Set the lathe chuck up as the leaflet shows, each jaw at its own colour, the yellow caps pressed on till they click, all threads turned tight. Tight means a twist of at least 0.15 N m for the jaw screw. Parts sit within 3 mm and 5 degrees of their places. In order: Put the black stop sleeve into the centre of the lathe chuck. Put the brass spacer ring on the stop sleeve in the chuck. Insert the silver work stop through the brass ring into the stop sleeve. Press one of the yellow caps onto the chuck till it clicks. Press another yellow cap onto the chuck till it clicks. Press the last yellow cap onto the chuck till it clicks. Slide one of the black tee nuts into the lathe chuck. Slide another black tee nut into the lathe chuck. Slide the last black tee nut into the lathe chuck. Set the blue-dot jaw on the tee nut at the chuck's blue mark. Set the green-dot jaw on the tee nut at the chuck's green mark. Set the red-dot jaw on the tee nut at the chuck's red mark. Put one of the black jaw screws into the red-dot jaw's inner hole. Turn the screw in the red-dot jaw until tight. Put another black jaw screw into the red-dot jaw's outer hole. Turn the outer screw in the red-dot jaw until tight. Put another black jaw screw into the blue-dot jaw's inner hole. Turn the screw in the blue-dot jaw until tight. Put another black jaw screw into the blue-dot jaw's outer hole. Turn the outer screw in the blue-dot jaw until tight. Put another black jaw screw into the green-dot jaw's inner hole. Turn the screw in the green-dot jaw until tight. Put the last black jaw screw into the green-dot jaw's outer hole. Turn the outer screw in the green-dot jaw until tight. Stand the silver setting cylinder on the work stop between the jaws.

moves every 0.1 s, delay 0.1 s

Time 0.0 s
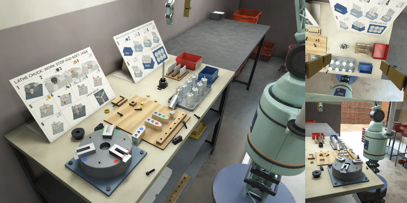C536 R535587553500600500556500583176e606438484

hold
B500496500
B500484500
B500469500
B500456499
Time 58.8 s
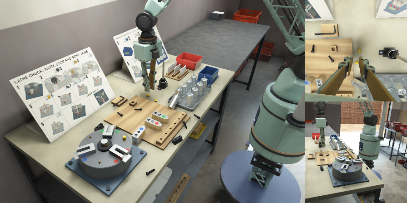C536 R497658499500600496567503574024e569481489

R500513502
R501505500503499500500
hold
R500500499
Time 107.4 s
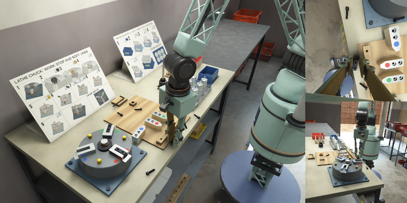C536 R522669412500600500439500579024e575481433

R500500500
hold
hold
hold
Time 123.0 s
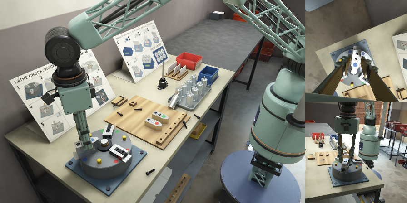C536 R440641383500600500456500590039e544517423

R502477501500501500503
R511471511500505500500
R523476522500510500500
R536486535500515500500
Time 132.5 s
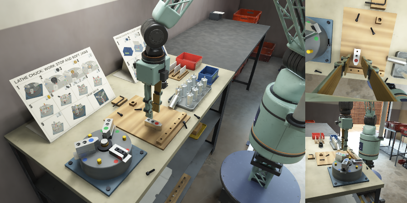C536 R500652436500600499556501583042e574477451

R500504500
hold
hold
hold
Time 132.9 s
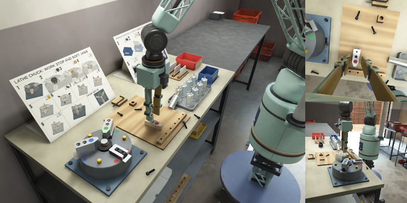C536 R501654436500600500556500583042e573478451

hold
R500507500
R500515500
R500519500
R500516500
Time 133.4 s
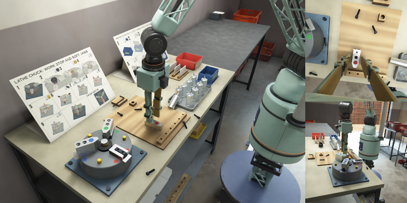C536 R500658436500600500556500583042e571479451

R501513500
R500511500
R500506500
R500502500500500500475
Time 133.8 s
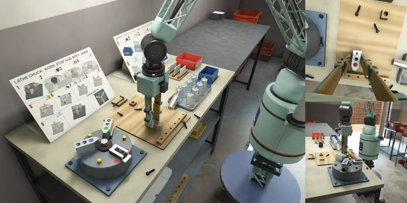C536 R500664436500600500556500583042e567483450

hold
hold
hold
hold
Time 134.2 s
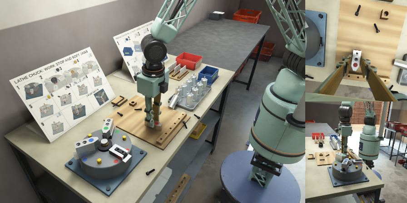C536 R501664436500600500556500583030e567483450

hold
R500498500
R500489500500499500500
R499477499500496500500
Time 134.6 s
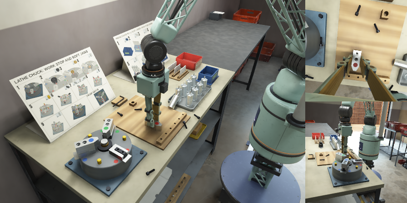C536 R501663436500600500556500583030e568482450

R497465494500485500500
R493460489500473500500
R491463485500465500500
R490468484500461500500
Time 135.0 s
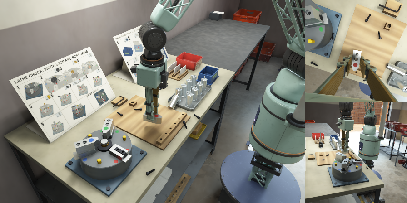C536 R498648432500600500525500597030e576476450

R489473483500461500500
R489475483500461501500
R488478481499461501500
R488481479499460500500
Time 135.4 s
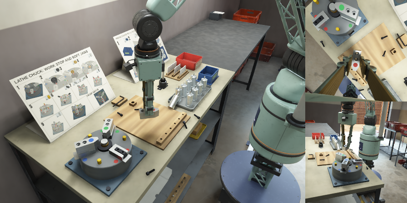C536 R494638425500600501468499595030e579474447

R486486477499460500500
R485490476500461500500
R484494474499461501500
R484496472499461501500
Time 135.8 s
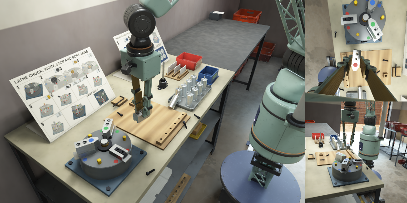C536 R488633415501600501421500561030e577477442

R483498472499461501500
R483498471499461501500
R483499472499461501500
R483499472499461500500
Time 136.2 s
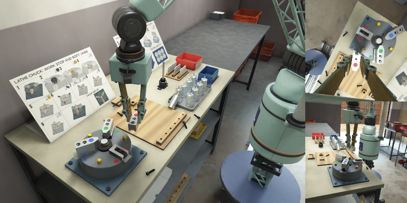C536 R481633403501600501400501508030e572482435

R483499471499460500500
R483499471499460501500
R483499471499461501500
R484499472499462501500
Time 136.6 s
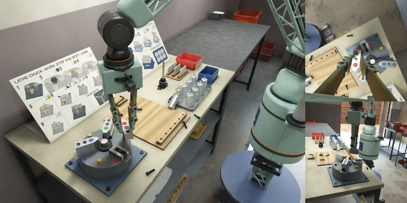C536 R474633391501600501413501451030e567489429

R484502474499463501500
R486506477499467501500
R490512484499479501500
R496514493499491501500
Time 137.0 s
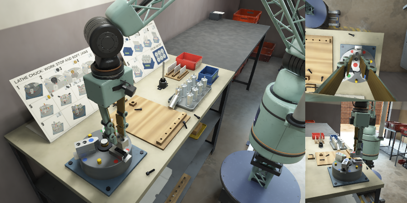C536 R468636381501600501443502418030e562496423

R499509499
R501501501
hold
hold
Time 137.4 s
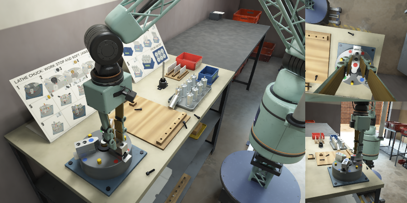C536 R468639381500600500444500417030e562496423

hold
hold
R499500500
R499501500
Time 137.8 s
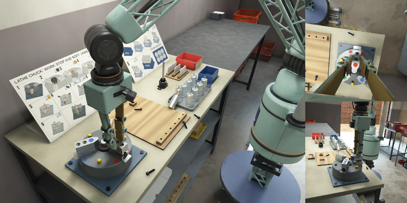C536 R468639381500600500444500417030e562496423

R499503501
R500503501
R500504500
R500503500
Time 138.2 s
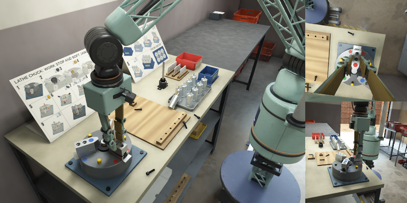C536 R468641381500600500444500417030e561497422

R500502500
R500498500
hold
hold
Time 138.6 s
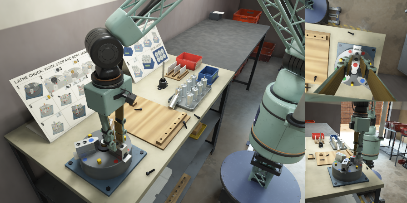C536 R468641381500600500444500417030e561497422

R500499500
hold
hold
R500500500500500500510
R500500500500500500509
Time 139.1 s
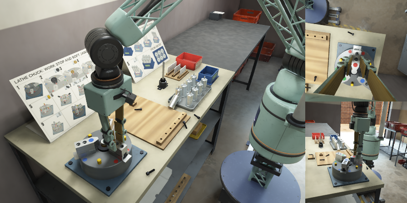C536 R468641381500600500444500417030e561497422

hold
hold
hold
hold
R500490500
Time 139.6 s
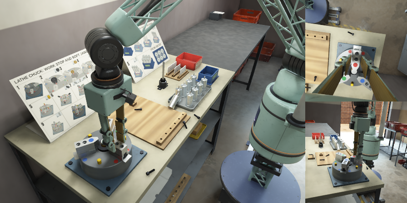C536 R468641381500600500444500417039e561497422

R501479502500502500483
R503472511500509500500
R506475523500519500500
R509485537500528499500
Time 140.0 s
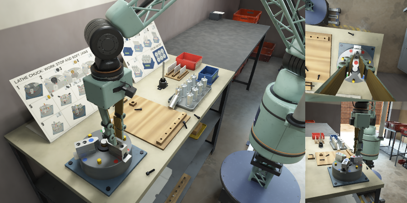C536 R468633384500600500437500422022e565491426

R511493545500535499500
R511500550500538499500
R512500551500538499500
R513499551501537499500
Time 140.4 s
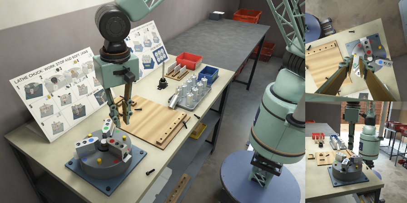C536 R473630403499600499407499463022e569484438

R512499551501538499500
R512500550501538499500
R511500551502538499500
R512500551502537499500
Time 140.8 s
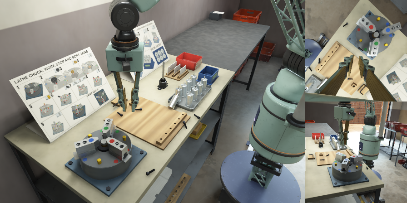C536 R478630424499600499402500518022e574478449

R512500550502537499500
R512504549501538499500
R511510546501538499500
R510519542501537499500
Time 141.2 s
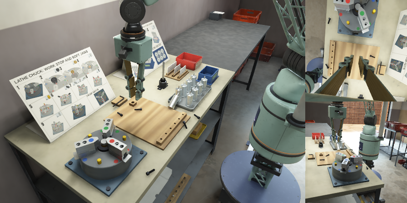C536 R483631445499600499426500567022e576475460

R509527537502537499500
R507535534502538499500
R507539531502537500500
R506540526501532500500
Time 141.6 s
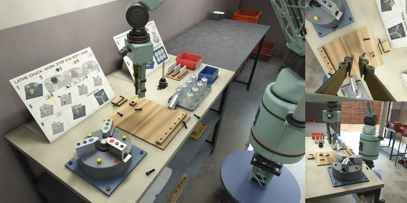C536 R486643461500600499473501596022e571478467

R505537519501524500500
R503530512501514500500
R502521504
R501509500
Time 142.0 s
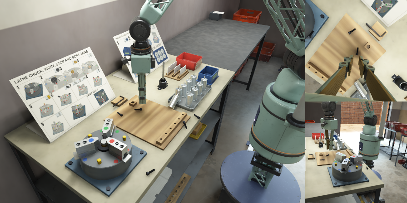C536 R488658468501600499503501600022e564484470

R500503500
hold
hold
hold
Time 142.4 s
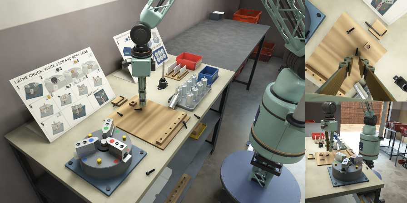C536 R488659468500600500502500600022e564484469

R500508499
R500515499
R500519499
R501516500
R501514500
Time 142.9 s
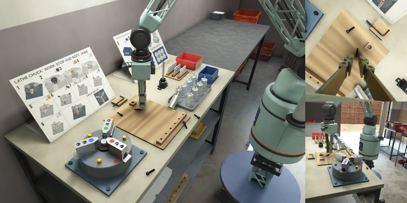C536 R488665468500600500502500600022e560488469

R500511500
R500505500
R500502500500501500478
hold
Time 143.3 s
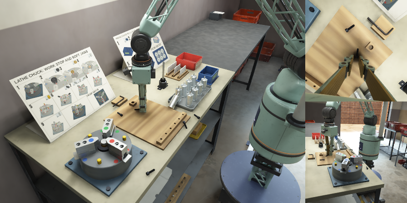C536 R488669468500600500502500600022e558489469

hold
hold
R500498500
R499488499
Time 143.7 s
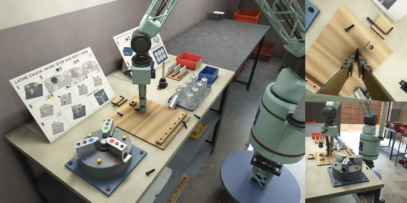C536 R488669468500600500503500600012e558489469

R499477496500501498500
R496471482500507491500
R492472468499513483500
R488476458497517477500
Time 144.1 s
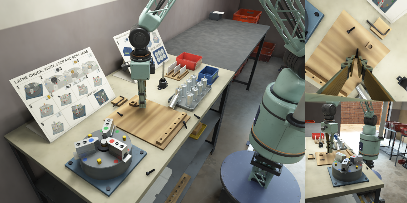C536 R487659463506600499510500600012e559488466

R488480454494518475500
R487482450491520474500
R487482447488521474500
R486479443485523473500
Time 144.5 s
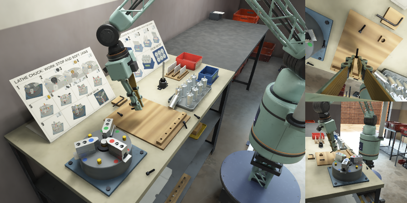C536 R482650444537592488536498593012e544505461

R485478440481525472500
R484477438478526472500
R484477437474527473500
R483476436472528475500
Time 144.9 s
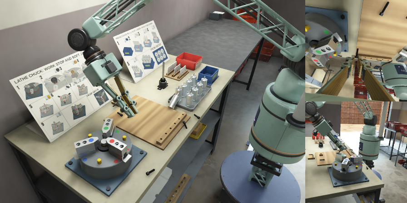C536 R476640418557569455563498577012e529527463

R482475437470529478500
R483477441470528481500
R484482449472525485500
R487492462478520489500
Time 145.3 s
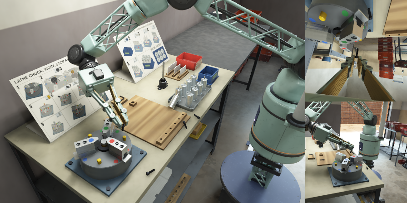C536 R470631395552534422584499555012e525536465

R492505479487513494500
R497512493494506497500
hold
hold
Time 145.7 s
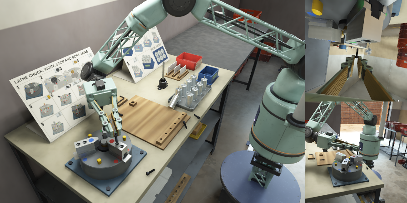C536 R467632385538511408593500538012e522543466

hold
hold
R500501500
hold
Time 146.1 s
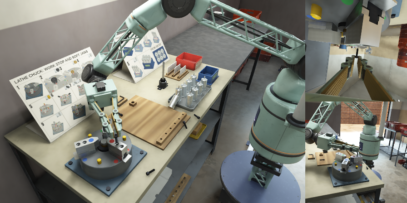C536 R467632385538512408593500538012e522542466

hold
hold
R500501500
R500502501
R500504501
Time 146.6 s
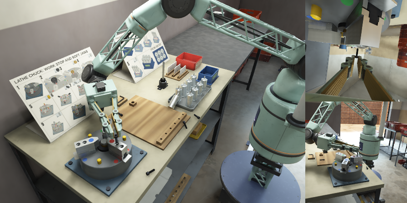C536 R467632385538512408593500538012e522543466

R500505500
R500506500
R500505500
R500505500
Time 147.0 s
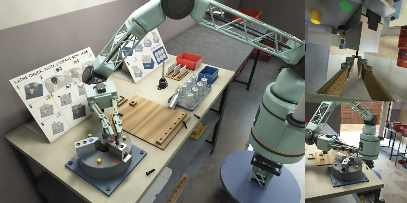C536 R467634385538511408592500538012e521544466

R500505500
R500506500
R500506500
R500506500
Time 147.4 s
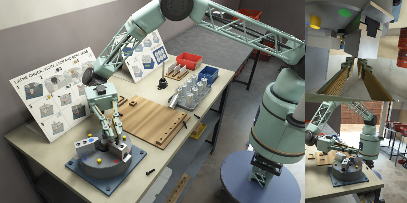C536 R467637385538511408592500538012e520546466

R500505500
R500505500
R500505500
hold
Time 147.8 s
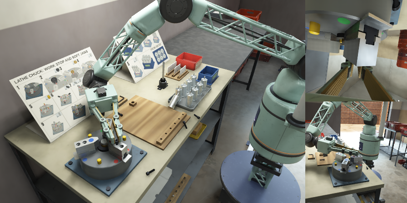C536 R467639385538511408592500538012e520547466

hold
hold
R500500500500500500510
R500500500500500500508
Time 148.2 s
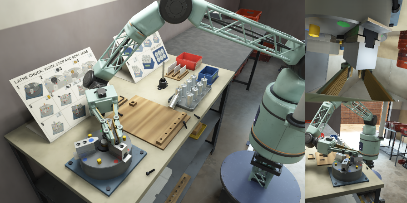C536 R467639385538511408593500538012e520548466

hold
hold
hold
hold
R500494500503496502500
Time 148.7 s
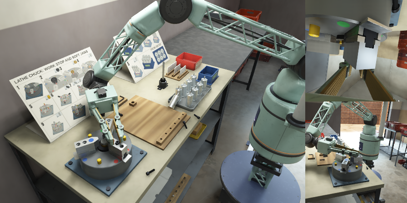C536 R467639385538511408593500538020e520548466

R500488500507490504500
R501488499512482507497
R501494499516476510500
R502497498518473513497
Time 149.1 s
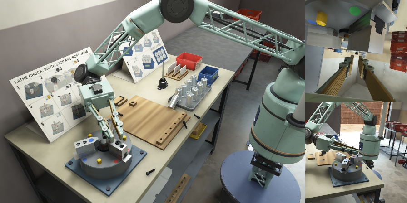C536 R467636385551525418585501553019e520548459

R502497498517471515500
R502497498516470517500
R502499498514469519500
R503498498512469521500
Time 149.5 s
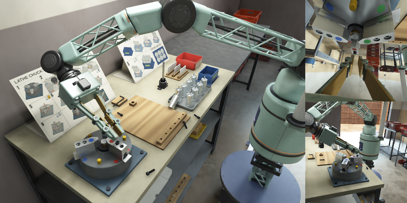C536 R467634385568556453556501583017e521552442

R502498498511469522500
R501498497509468523500
R501499496506468524500
R501499496503469525500
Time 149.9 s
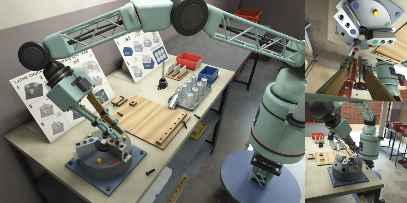C536 R467634384560579489516502599017e530540426

R501499497501470526500
R501499497499471526500
R501498496497471525500
R501498496494472524500
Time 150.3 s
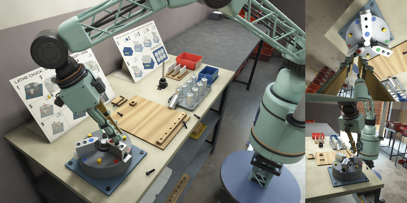C536 R468634383532595506475502597017e547514419

R501498496492473523500
R501499497492478518500
R501501497494485513500
R500502499496493507500
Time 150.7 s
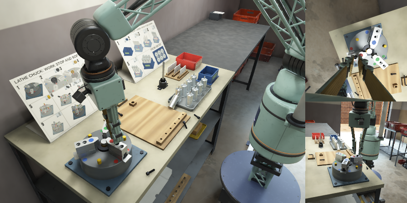C536 R468634381504600502443501582017e562496422

hold
R499500500500500501500
R500501500
hold
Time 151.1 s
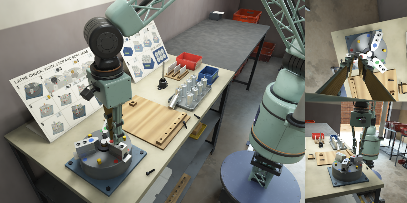C536 R468635381500600500440500580017e563494423

hold
hold
R500502500
R500504499
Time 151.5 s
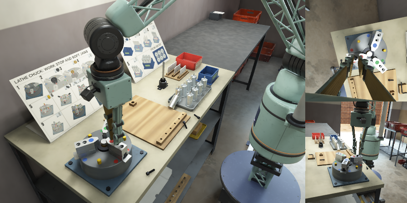C536 R468635381500600500440500580017e563494423

R500506499
R501506500
R501505501
R500504500
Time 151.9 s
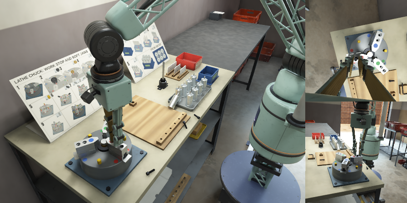C536 R468637381500600500440500580017e563495423

R500504500
R500504500
R500504500
R499504500
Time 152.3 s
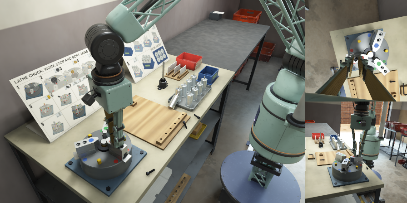C536 R468639381500600500440500580017e562496422

R500500500
hold
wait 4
R499499500
R499499500500500500483
